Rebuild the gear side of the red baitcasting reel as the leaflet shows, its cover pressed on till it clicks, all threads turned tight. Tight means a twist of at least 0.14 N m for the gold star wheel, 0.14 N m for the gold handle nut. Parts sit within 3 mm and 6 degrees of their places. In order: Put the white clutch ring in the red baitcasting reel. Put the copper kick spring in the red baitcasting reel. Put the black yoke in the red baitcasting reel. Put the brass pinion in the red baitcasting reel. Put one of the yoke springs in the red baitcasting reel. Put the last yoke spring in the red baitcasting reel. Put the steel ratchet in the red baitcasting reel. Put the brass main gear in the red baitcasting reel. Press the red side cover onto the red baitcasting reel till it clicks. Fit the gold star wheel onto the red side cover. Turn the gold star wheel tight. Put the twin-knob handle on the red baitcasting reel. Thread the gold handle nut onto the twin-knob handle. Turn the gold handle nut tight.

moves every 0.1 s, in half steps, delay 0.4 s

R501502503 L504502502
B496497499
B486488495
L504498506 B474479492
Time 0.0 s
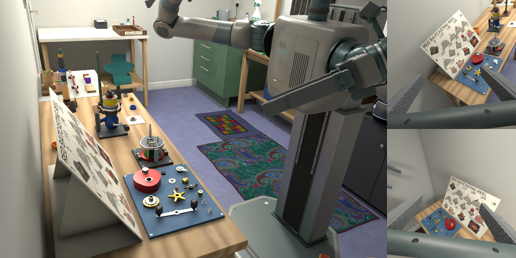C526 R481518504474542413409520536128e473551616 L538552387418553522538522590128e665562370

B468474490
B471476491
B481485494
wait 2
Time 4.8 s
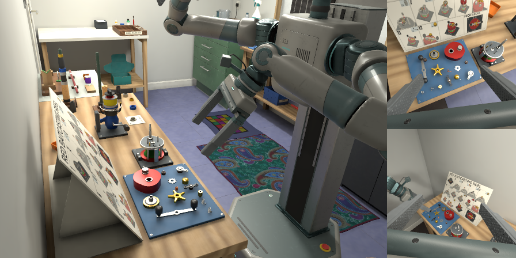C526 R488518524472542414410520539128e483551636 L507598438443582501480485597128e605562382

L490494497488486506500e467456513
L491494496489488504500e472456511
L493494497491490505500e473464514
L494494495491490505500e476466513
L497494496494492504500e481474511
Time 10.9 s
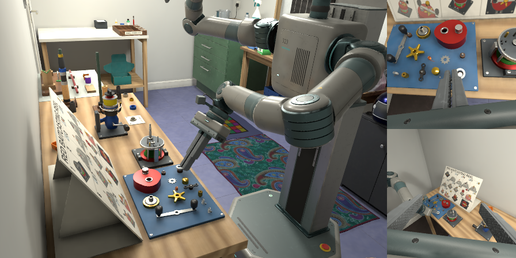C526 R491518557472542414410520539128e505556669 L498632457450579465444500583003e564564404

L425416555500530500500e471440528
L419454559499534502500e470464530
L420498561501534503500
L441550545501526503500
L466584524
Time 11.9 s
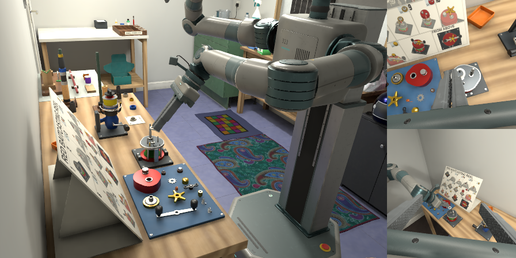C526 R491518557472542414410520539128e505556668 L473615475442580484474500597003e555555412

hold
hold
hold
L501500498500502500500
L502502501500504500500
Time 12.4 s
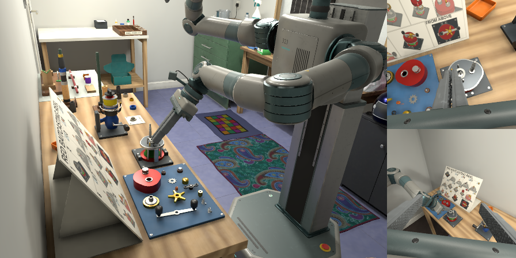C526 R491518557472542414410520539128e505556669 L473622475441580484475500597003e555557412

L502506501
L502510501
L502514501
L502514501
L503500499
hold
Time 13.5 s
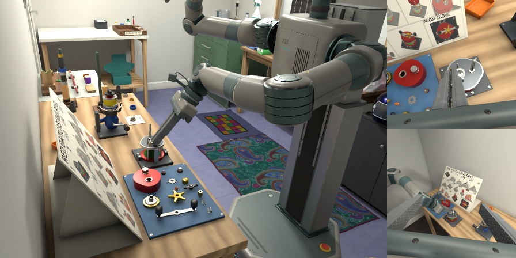C526 R491518557472542414410520539128e505556669 L473623475441580486477500597004e555558412

hold
L503498499
L503498499501504503500
L500498500501510503500
L500504500500512500500
L502506501
L502510501
L503510499
L503508499
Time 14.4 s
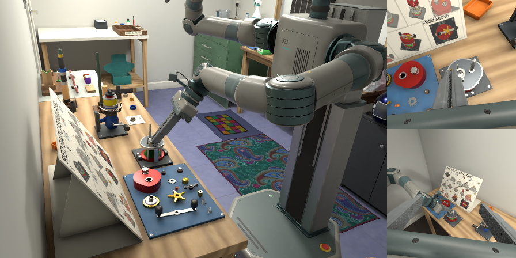C526 R491518557472542414410520539128e505556669 L473623475440579488481500598003e556558411

L503500499
hold
hold
hold
hold
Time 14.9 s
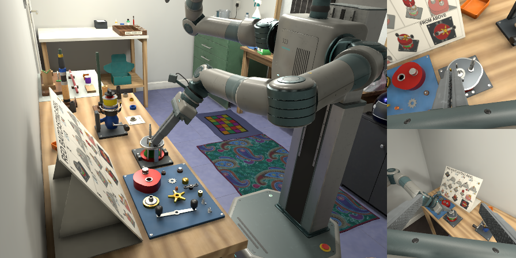C526 R491518557472542414410520539128e505556669 L473624475440579489482500598003e556559410

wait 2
L503500499
L503498499
hold
L501500498
L501504498
L503506499
L503508499
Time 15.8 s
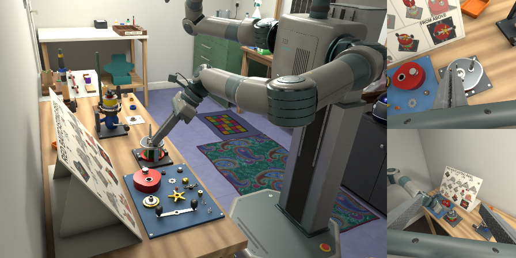C526 R491518557472542414410520539128e505556669 L473623475441580489482500598004e556559410

L503508499
hold
L503502499
hold
hold
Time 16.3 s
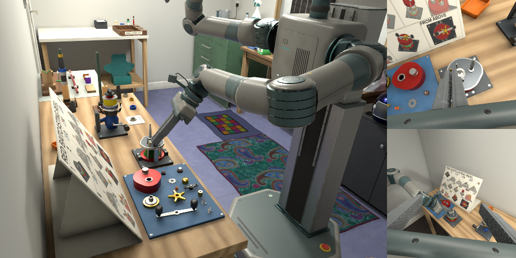C526 R491518557472542414410520539128e505556669 L473624475440579489482500598004e556559410

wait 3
L503500499
hold
L503498499
hold
L503498499502502501500
L504502500
L505506498
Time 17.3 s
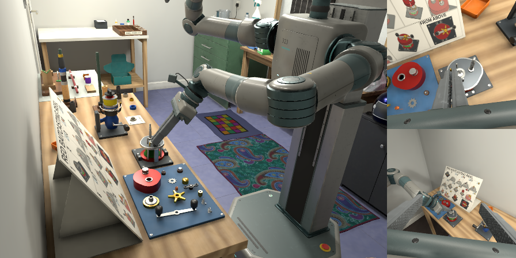C526 R491518557472542414410520539128e505556669 L473624475441580489482500598004e556559410

L503508499
L503508499
L503508499
hold
L503502499
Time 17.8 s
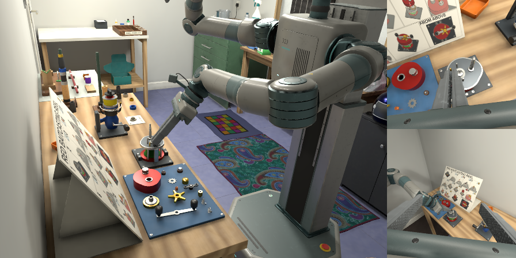C526 R491518557472542414410520539128e505556669 L473624475440579490483499599004e557559410

hold
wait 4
L503500499
hold
L503498499
hold
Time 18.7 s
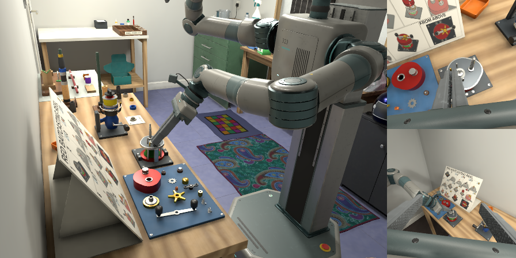C526 R491518557472542414410520539128e505556669 L473624475440580490483500599004e557559410

L502500501
L502504501
L502508501
L503510499
hold
L503502499
hold
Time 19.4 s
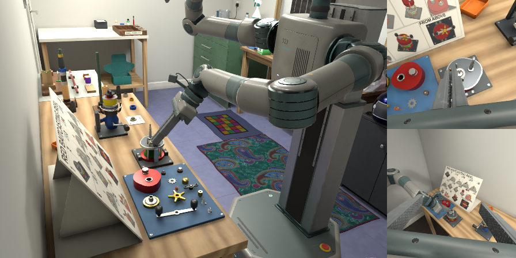C526 R491518557472542414410520539128e505556669 L473624475440580490483500599004e557560410

hold
hold
hold
hold
hold
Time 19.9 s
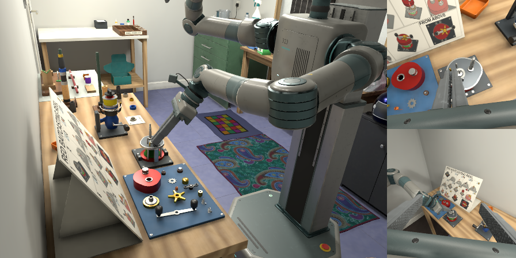C526 R491518557472542414410520539128e505556669 L473624475440580490483500599004e557560410

L503500499
L503498499
L501498498
L499498497
L499502497
L501506498
L501510498
L501510498
L503500499
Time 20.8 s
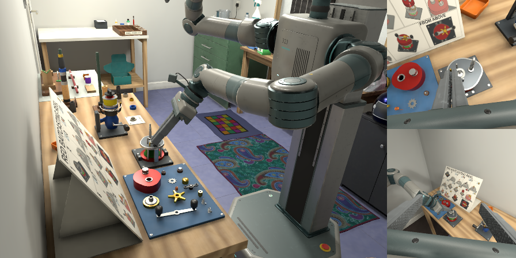C526 R491518557472542414410520539128e505556669 L473623475440580490483500599004e557559410

hold
hold
hold
hold
hold
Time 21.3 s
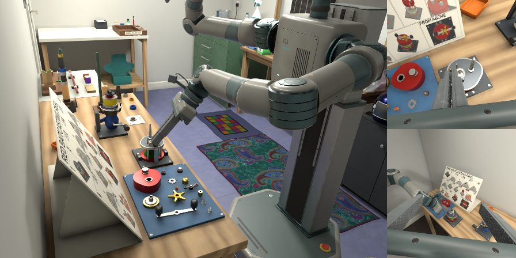C526 R491518557472542414410520539128e505556669 L473624475440580490483500599004e557560410

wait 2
L503498499
hold
L503500499
L503504499
L503508499
L503510499
L503500499
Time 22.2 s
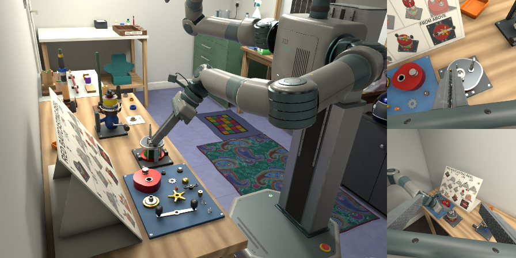C526 R491518557472542414410520539128e505556669 L473623475440580490483500599004e557560410

hold
hold
hold
hold
hold
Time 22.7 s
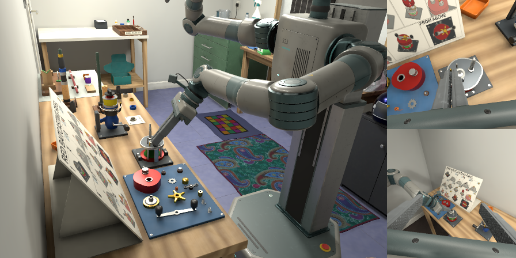C526 R491518557472542414410520539128e505556669 L473624475440580490483500599004e557560410

L503502499500500500510
L503502499500500500506
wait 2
L503500499
L504492495
L507478490499500497500
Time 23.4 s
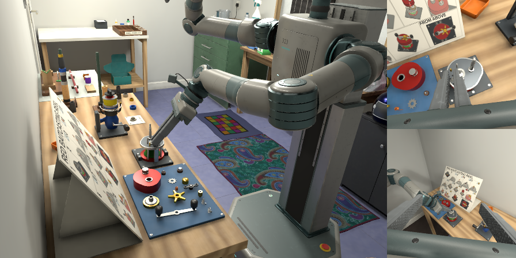C526 R491518557472542414410520539128e505556669 L473624475440580490483500599009e557560410

L517474473502500487500
L530478450503500475529
L543490429506500465500
L549502417507498461500e541466464
L552510414508498460500
L552516414508498460500
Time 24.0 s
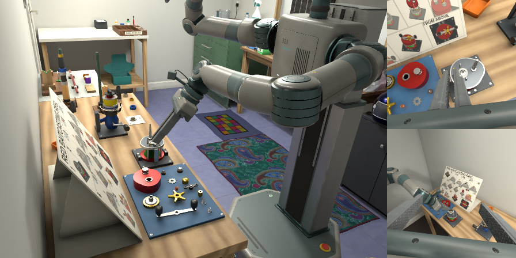C526 R491518557472542414410520539128e505556669 L475620471446584490483500599027e559556407

L554524415506498459500
L554532415506500459500
L552546419508500460500
L547560425506498463500
L537564442505498471500
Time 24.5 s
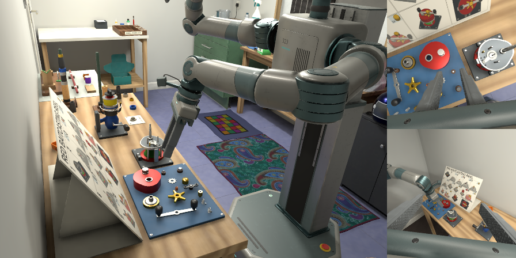C526 R491518557472542414410520539128e505556669 L486622452474596495482500598038e568551400

L524558465
L511538485499500493500
L506520496499500497500
hold
hold
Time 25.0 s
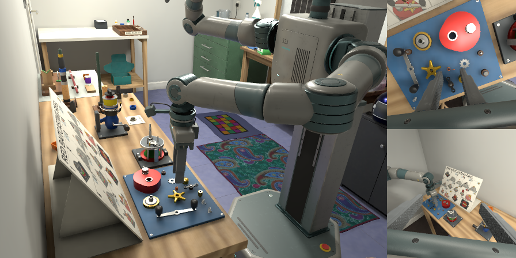C526 R491518557472542414410520539128e505556669 L495634437499600500481500598038e571557398

hold
L500502500500498500481
L500504500500494500500
L499504502500492500500
L501504503499492502500
L502510501
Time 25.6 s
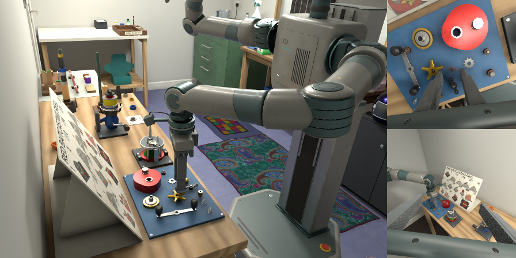C526 R491518557472542414410520539128e505556669 L496636437500600500481500598033e571558398

L502516501
L503520499
L502520501
hold
L502508501
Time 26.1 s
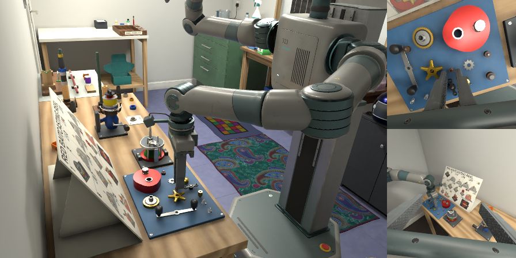C526 R491518557472542414410520539128e505556669 L495638437500600499477501597019e570559399

hold
L503502499500500500488
hold
hold
hold
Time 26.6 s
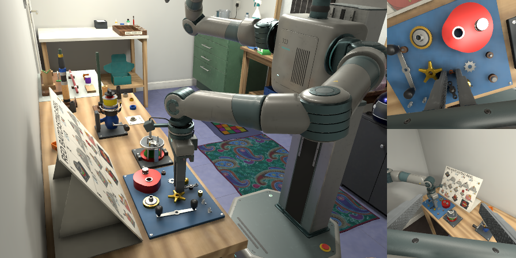C526 R491518557472542414410520539128e505556669 L495641437500600500477500597019e570560399

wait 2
L500484500e497484501
L498464504500504500500
L490438517500518500500
L480426533500536500500
L470430545500552500500
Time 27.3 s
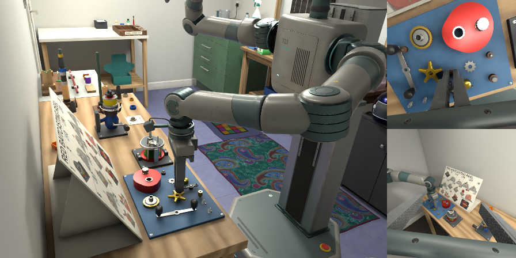C526 R491518557472542414410520539128e505556669 L495640437500600500477501597008e570560399

L463444553500562500500
L463462555501566498500
L462470557500566500500
L462478557500566500500
L462482557502566501500
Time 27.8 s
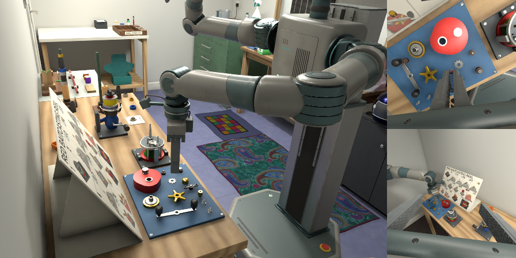C526 R491518557472542414410520539128e505556669 L490626444500600499505501600008e564552403

L464488556502568501500
L465492554502566501500
L465496554499566502500
L465500554499566502500
L466502553499564502500
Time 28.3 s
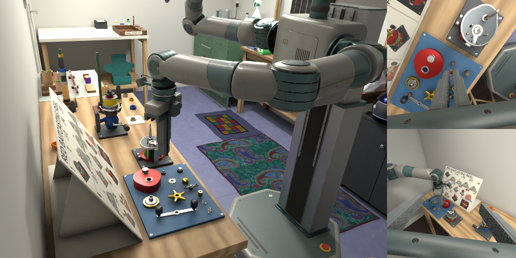C526 R491518557472542414410520539128e505556669 L481620457500600500554500584008e554550413

L470506548500560500500
L477512538500548500500
L486516524500532500500
L493514510501516503500
hold
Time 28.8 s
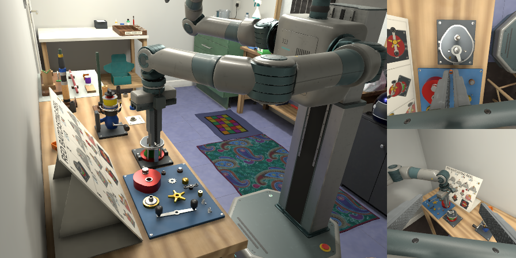C526 R491518557471542414410520539128e505556669 L473620469500600500588500548008e545550424

hold
L502500501500500500500
hold
hold
hold
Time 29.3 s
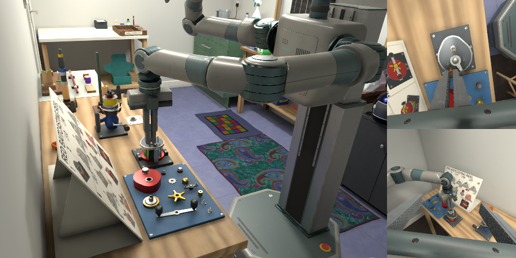C526 R491518557472542414410520539128e505556668 L470622472499600500594500534008e543552427

L503500499500502500500
L500500500
hold
L500502500
L503506499
L503510499
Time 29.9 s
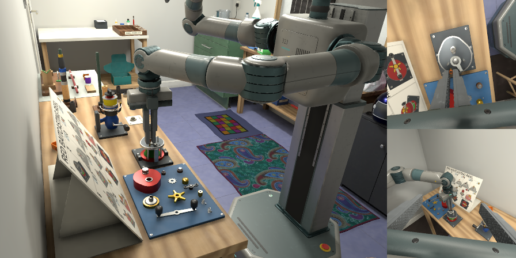C526 R491518557472542414410520539128e505556669 L470622472500600500594500533008e543552427

L503512499
L503512499
L503512499
L503512499
L503512499
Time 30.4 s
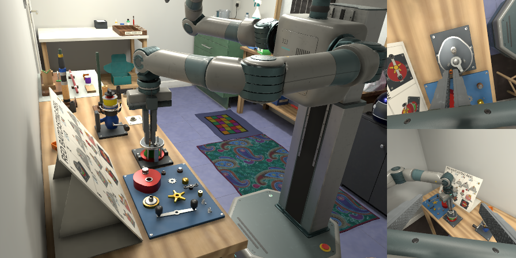C526 R491518557472542414410520539128e505556669 L470623473500600500594500533008e542552428

L503510499
L503508499
hold
L503500499
hold
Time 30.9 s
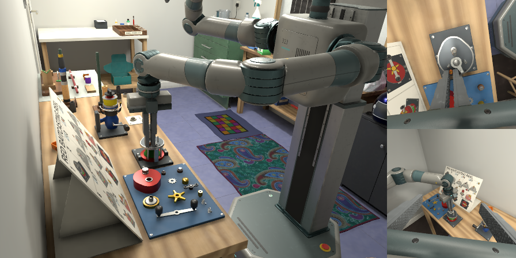C526 R491518557472542414410520539128e505556669 L470626473500600500594500533008e542554428

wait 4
L503502499500500500504
hold
hold
hold
L504494497502498501500
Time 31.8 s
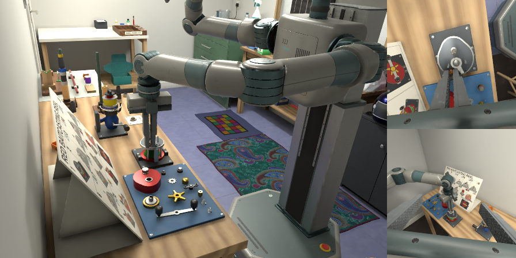C526 R491518557472542414410520539128e505556668 L470626473500600500594500533012e542554428

L507480495504492502500
L514472485507480503500
L527474471514462507500
L540484457521446512522
L547492447524436516500
L548496445523434517500
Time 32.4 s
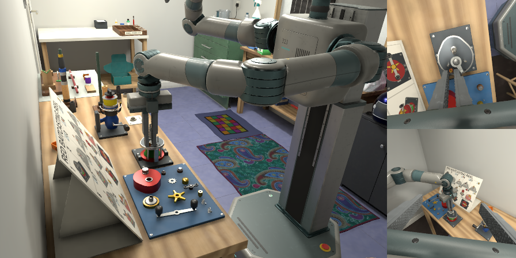C526 R491518557472542414410520539128e505556668 L471623472499600502593500538012e544553425

L548500445520432518500
L549502448518432522500
L551506449516432523500
L552508447515434525500
L551512444512432526500
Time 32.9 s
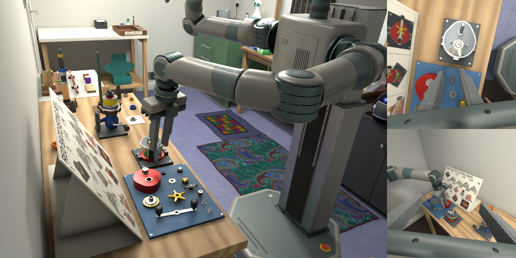C526 R491518557472542414410520539128e505556669 L480621461483598513565501576034e562555405

L551518444509432527500
L553520445504432529500
L554528448502434528500
L554538448498434528500
L546546455498444523500e533550496
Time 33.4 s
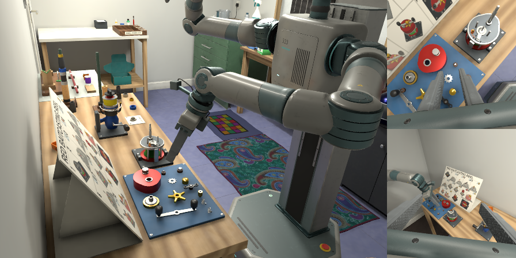C526 R491518557472542414410520539128e505556669 L491623449458591507518500598034e585561390

L530550470497460516500e515540501
L517542484498478508500e505530504
L508528493498490504500e501518503
hold
hold
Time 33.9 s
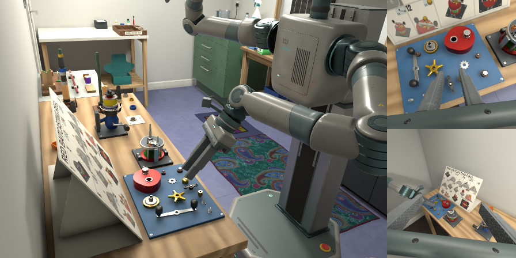C526 R491518557472542414410520539128e505556669 L501631438443581484473500596034e597572386

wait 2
L502500501
L501504503500502500488
L501510503
L501518503500502500500
L501522503
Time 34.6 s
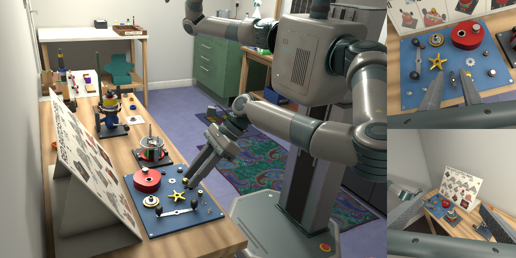C526 R491518557472542414410520539128e505556669 L502634437443580481469500595034e597574387

L499518502
L500510500
hold
hold
L502502501500500500490
